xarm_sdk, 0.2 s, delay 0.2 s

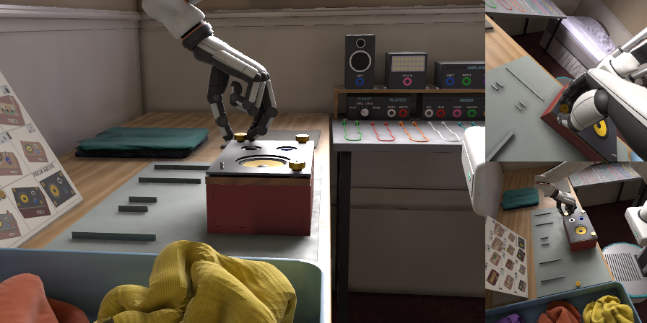R 608 -114 137, 1 2 -100, -94 -33 -1, 26, tips 21 43 176, 34 90 178, 8 89 177, -14 61 79, -31 59 72. Base. Camera 257 999 347, 29 -93 -23, -96 -29 -2
arm.set_servo_cartesian([608.4, -113.7, 136.8, -179.2, 0.8, -70.8])
arm.set_gripper_position(160)
arm.move_thumb(20.5, 42.7, 176.5)
arm.move_index(34.3, 90.0, 178.3)
arm.move_middle(8.4, 89.3, 177.1)
arm.move_ring(-14.2, 61.4, 79.4)
arm.move_little(-31.4, 59.1, 72.0)
base.move(0.0, 0.0, 0.0)

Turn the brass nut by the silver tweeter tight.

arm.set_servo_cartesian([607.0, -112.3, 137.4, -180.0, 0.0, -21.1])
arm.set_gripper_position(161)
arm.move_thumb(20.7, 43.3, 176.5)
arm.move_index(34.4, 89.4, 178.3)
arm.move_middle(8.3, 89.4, 177.1)
arm.move_ring(-14.1, 57.5, 90.2)
arm.move_little(-29.9, 55.9, 81.7)
base.move(0.0, 0.1, 0.0)
